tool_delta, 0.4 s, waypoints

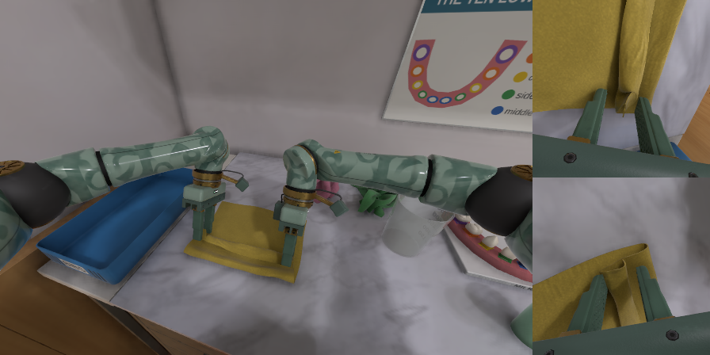R 49 393 249, -14 89 -44, -27 -46 -84, 33. L -156 392 312, -14 89 -44, -27 -46 -85, 32. Base. Head 2 36. Camera 417, 0 59 81, 100 0 0

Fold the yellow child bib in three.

R500493491500500500501 L501493491500500500501 B500500500
